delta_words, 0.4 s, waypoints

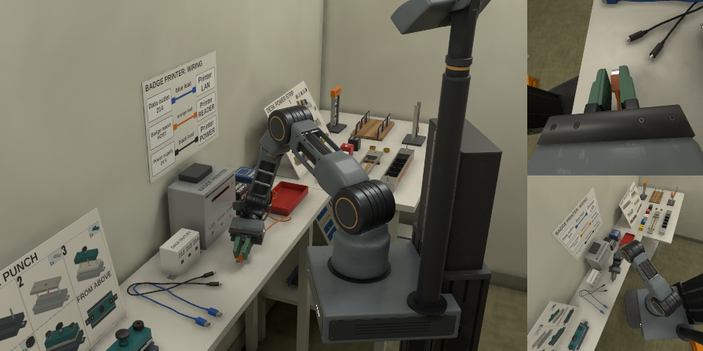R -66 929 1519, -23 42 -88, -97 0 26, 15. Base. Camera 978, 0 41 91, 100 0 0

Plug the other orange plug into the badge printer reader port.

R left 5 up 20 away 40 cw 24 close 15 B500500500
